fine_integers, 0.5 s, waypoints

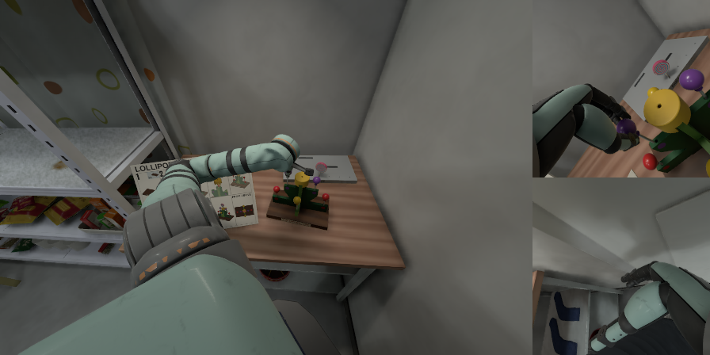R 167 -224 56, 44 86 -27, 55 -50 -67, 81, tips 13 -10 103, 18 89 104, 3 90 105. L 380 424 214, 7 12 -99, -75 -65 -13, 19, tips 12 -21 105, 17 -52 106, 3 -53 105. Base. Head 56 42. Camera 70 70 639, 37 61 -70, 83 -56 -5
16675,-22405,5587,-19181,-3171,-8727,8060,1260,-1034,10330,1784,8900,10427,338,8964,10528,38038,42430,21403,-27329,12465,-180,1938,1239,-2083,10471,1750,-5234,10594,310,-5327,10528,0,0,0,9761,7346

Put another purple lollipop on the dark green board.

16669,-22407,5587,-19176,-3176,-8736,8060,1258,-1031,10331,1785,8896,10429,337,8961,10529,37951,42357,19307,-27049,12292,-780,491,1437,-3559,10135,1718,-4095,10200,350,-4994,10392,5,2,2,9750,7346
